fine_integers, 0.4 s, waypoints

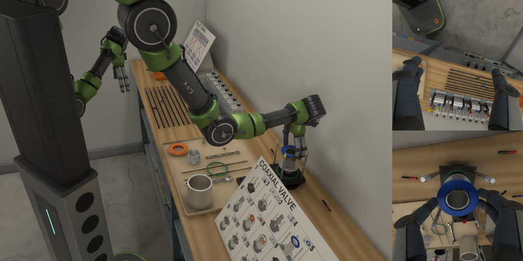R 578 -454 1016, 1 -1 -100, -61 -79 0, 72, tips 0 -45 145, 12 44 146, -12 44 147. L 414 319 1137, 0 0 -100, 42 91 0, 126, tips 0 75 145, 12 -74 147, -12 -74 147. Base. Camera -461 -785 1780, 66 51 -55, 61 -79 1
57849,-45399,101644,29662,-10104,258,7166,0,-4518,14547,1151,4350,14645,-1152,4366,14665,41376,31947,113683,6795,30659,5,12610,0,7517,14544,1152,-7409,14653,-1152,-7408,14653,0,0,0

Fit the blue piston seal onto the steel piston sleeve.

57784,-45358,99019,29662,-10106,256,5723,0,-3379,14474,1151,3337,14557,-1152,3401,14583,41380,31947,113682,6794,30655,4,12610,0,7519,14542,1151,-7410,14652,-1151,-7410,14652,0,5,-1
